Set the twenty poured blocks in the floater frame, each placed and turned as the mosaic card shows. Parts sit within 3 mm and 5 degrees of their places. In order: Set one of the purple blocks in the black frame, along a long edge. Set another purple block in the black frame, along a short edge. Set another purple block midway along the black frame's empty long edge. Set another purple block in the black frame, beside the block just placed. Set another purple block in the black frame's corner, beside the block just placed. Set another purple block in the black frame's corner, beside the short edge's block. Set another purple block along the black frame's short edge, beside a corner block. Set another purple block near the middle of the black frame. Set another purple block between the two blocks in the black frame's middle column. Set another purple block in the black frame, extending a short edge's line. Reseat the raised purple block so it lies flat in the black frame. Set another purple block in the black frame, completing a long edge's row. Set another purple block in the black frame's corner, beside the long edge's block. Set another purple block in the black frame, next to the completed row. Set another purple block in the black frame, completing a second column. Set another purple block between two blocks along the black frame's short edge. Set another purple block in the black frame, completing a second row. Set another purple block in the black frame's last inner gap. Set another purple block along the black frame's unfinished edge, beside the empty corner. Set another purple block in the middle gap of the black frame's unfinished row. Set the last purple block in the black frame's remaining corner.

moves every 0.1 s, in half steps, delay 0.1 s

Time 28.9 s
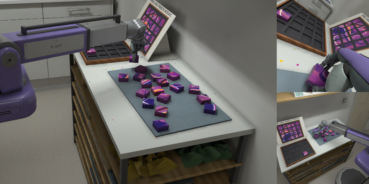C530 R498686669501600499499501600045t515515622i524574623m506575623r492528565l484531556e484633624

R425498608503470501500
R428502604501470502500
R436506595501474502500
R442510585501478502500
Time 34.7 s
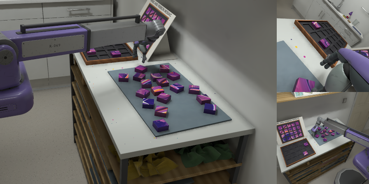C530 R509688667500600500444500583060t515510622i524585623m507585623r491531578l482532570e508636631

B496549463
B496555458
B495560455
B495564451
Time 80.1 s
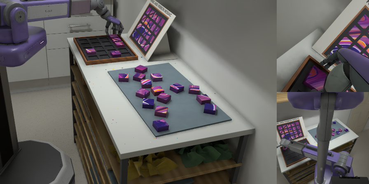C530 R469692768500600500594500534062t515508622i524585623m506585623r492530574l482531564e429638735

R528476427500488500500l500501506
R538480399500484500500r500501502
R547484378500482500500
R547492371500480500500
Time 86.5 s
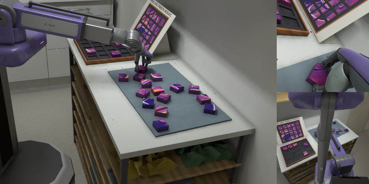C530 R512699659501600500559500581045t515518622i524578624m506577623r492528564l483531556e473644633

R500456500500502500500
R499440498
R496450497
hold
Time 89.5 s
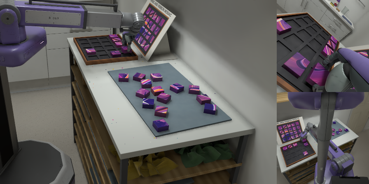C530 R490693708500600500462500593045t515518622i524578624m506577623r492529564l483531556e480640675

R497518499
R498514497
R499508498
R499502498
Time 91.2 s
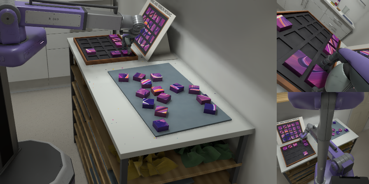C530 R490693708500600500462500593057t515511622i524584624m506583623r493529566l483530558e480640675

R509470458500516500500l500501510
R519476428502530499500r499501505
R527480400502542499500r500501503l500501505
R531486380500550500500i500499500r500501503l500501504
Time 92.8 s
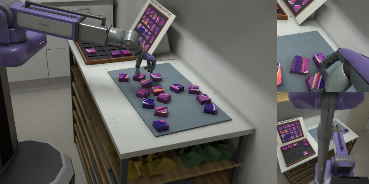C530 R517687616500600501582500557060t515510622i524585623m506585623r492531578l482532570e472635602

R535498369497554499500
R536498368498554501500
R536500368498556501500
R535502370497556499500
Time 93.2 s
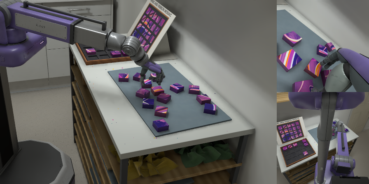C530 R524688589499600501597500523060t515510622i524585623m506585623r492531578l482532570e474635587

R534504376497552499500
R531508387497548499500
R527512400497542499500
R521516422497534499500
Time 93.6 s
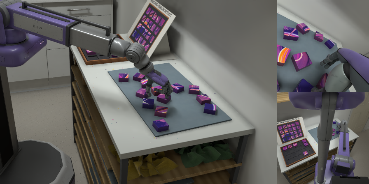C530 R531689566500600501599500489060t515510622i524585623m506585623r492531578l482532570e480636575

R515518441497524499500
R510518465497516499500
R505516481
R501508493
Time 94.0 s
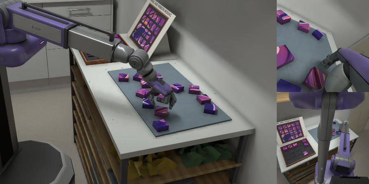C530 R533693557500600500597500477060t515510622i524585623m506585623r492531578l482532570e483640571

hold
hold
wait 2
R498520501500502500500t500502500i500501500m500498500
R498538501t500505500i500498500m500495500
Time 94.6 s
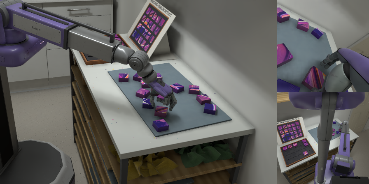C530 R533694557500600500597500477060t515510622i524585623m506585623r492531578l482532570e483641571

R498532501500502500500m500495500
Ri500498500m500494500
Ri500499500m500494500
R498498501t500497500i500499500m500494500
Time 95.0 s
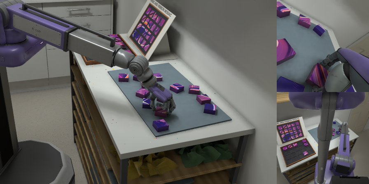C530 R533699557500600500597500475052t515514622i524583623m506579623r492531578l482532570e483645571

Rt500496500m500499500
Ri500499500
Ri500499500
hold
hold
Ri500499500
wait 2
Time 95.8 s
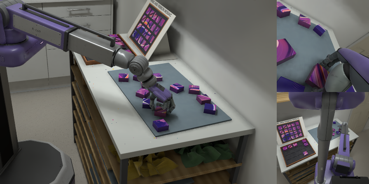C530 R533699557500600500597500475054t515511622i524581623m506577623r492531578l482532570e483645571

Rt500507500i500501500m500495499r500500499
Rt500501500i500503500m500498500
Rt500504500i500500499m500495500
Rt500499500i500499500m500499500
hold
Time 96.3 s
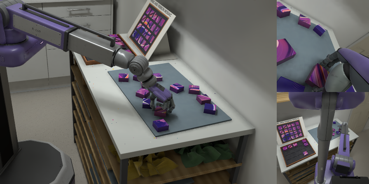C530 R533699557500600500597500475051t515512622i524581623m506576624r492531578l482532570e483645571

Ri500495500
Ri500497500
hold
Ri500497500
Ri500495500
Ri500495500
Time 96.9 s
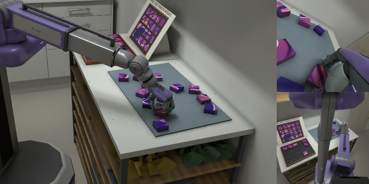C530 R533699557500600500597500475049t515512622i524576623m506576623r492531578l482532570e483645571

Ri500493500
Rt500509499i500496500m500495499
Rt501518497i499492499m500491498r500499496l501499497
Rt502527494i498489498m499488496l502499496
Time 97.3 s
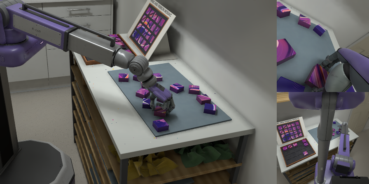C530 R533699557500600500597500475046t515513622i524574623m507574623r492531578l482532570e483645571

Rt502525494i498488497r500499496
R499490498t502526494i499485497m499486496r500499496l502500496
R499478498r500499496l501499496
R497456499m500486496r500499496l501499496
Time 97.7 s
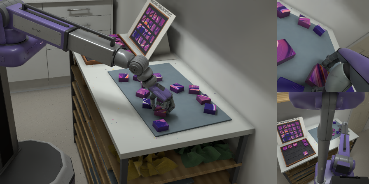C530 R533698557500600500597500475045t515514622i524574623m506574623r492530573l483531564e483644571

R497438499r500499496l501499496
R497448499r500499496l501500496
R498474501r500499496
R498494501502500499500r500499496l500500498
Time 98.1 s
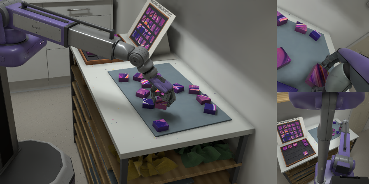C530 R533689557500600500597500475045t515514622i524574623m506574623r492528569l484530559e483636571

hold
Rr500500497l500501499
R496496505
R489490522500502500500
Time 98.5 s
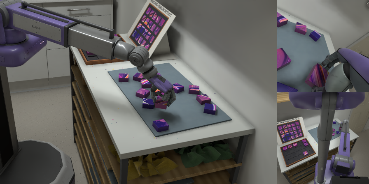C530 R533689558500600500597500475045t515514622i524574623m506574623r492528566l483531557e482636571

R480484546500506500500r500500497
R469482579500512500500
R458486606500514500500
R451490621500516500500
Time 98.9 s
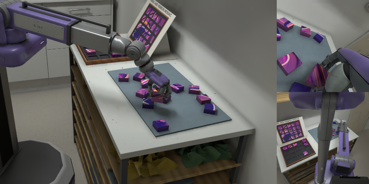C530 R528686572500600500595500469045t515514622i524574623m506574623r492528564l483531557e476634585

R447494630500516500500
R448496632500518500500
R448498632501518502500
R448498632501518502500
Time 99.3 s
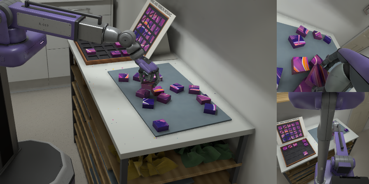C530 R517685598501600500590499457045t515514622i524574623m506574623r492528564l483531557e465633611

R448498629501516502500
R448500629501516502500
R448500629501516502500
R449500634503518501500
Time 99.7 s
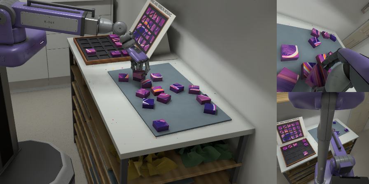C530 R506685625501600499584499447045t515514622i524573623m506574623r492528564l483531557e456633636

R449500631503518501500
R448500629501518502500
R448498629501516502500
R449498631501516502500
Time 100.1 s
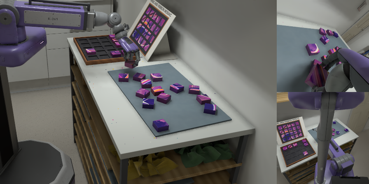C530 R496685652501600499577499436045t515514622i524573623m506574623r492528564l483531557e447633659

R449500631504516503500
R449500631504518503500
R449500631502518503500
R449500634501518502500
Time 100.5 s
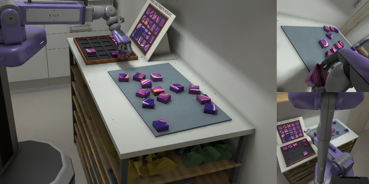C530 R485685678501600500568499427045t515514622i524573623m506574623r492528564l483531557e441633683

R449500634501516502500
R449500631502516503500
R449500631502516503500
R449500631502518503500
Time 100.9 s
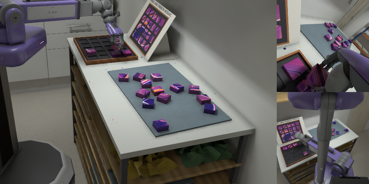C530 R475685705501600499559498419045t515514622i524573623m506574623r492528564l483531557e436633708

R449500634502518503500
R450498633502518503500
R449500634502518503500
R449502631504516503500
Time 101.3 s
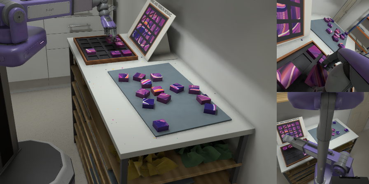C530 R464685732501600499548499412045t515514622i524573623m506574623r492528564l483531557e432633734

R453504622501516502500
R458508613501514502500
R463514598502512503500
R471518576502510503500
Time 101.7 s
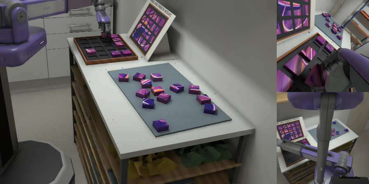C530 R455687754501600499539499408045t515514622i524573623m506574623r492528564l483531557e427635757

R480518555502508503500
R488516532
R495512516
R498508505
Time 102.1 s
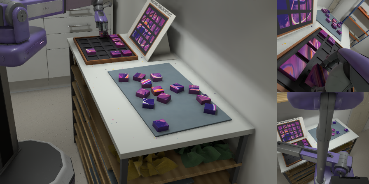C530 R452691763500600499536499407045t515514622i524573623m506574623r492528564l483531557e426638765

R500502500
hold
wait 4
R503498498
hold
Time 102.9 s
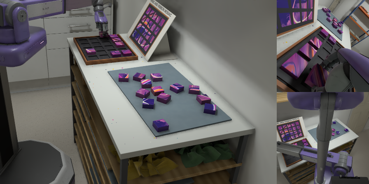C530 R452691763500600500536500407045t515514622i524573623m506574623r492528564l483531557e427638765

hold
hold
R498510497500502500500
R498520497
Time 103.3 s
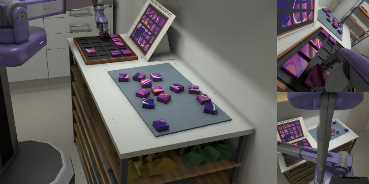C530 R452691763500600500536500407045t515514622i524573623m506574623r492528564l483531557e427639765

R498524497
R499518498
R499514498
R499512498
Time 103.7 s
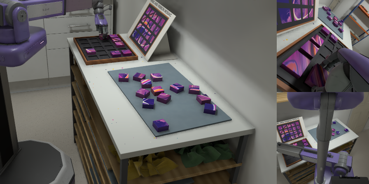C530 R452696763500600500535500406045t515514622i524573623m506574623r492528564l483531557e427643765

hold
hold
hold
R501502497t502520496i498489499m500490498
